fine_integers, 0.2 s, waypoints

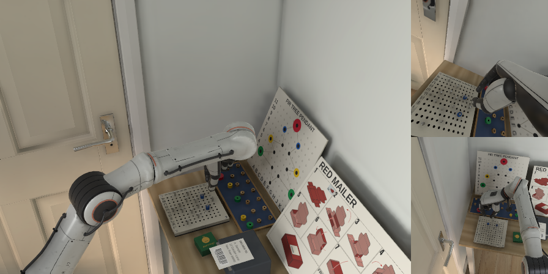R 702 -72 72, -10 8 -99, 66 75 0, 7, tips 21 46 177, 22 87 179, 9 62 104, -14 58 93, -31 56 84. Base. Camera -246 -789 1169, 63 48 -61, 60 -80 -2
70169,-7208,7224,-10578,-28268,-617,696,2141,4601,17689,2211,8681,17868,915,6174,10428,-1438,5756,9298,-3050,5589,8390,0,0,0

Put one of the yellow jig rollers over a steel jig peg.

73896,-8804,7098,-11527,-27960,-714,691,2148,4587,17687,2195,8637,17869,909,6180,10439,-1457,5762,9325,-3018,5575,8437,-6,1,0
